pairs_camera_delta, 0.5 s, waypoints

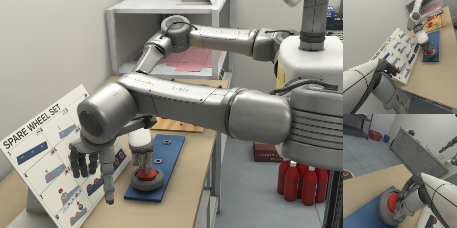R -73 164 1210, 3 91 42, 16 41 -90, 3, tips 17 37 122, 19 65 124, 7 48 68, -11 45 60. L -149 144 860, 3 91 41, 55 33 -77, 104, tips 9 10 133, 25 -112 135, 6 -113 135, -11 -113 131. Base. Camera 708, -4 -91 -41

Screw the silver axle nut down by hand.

R: position x=+0 y=+1 z=-2 rotation rx=-2.5 ry=-58.1 rz=-26.4 grip=+1 thumb thumb_x=+0 thumb_y=-1 thumb_z=+0 index index_x=+0 index_y=+1 index_z=+0 middle middle_x=+0 middle_y=-1 middle_z=+7 ring ring_x=+0 ring_y=-1 ring_z=+7 | L: position x=-1 y=+1 z=+0 | base forward=+0 left=+0 turn_left=+0.0
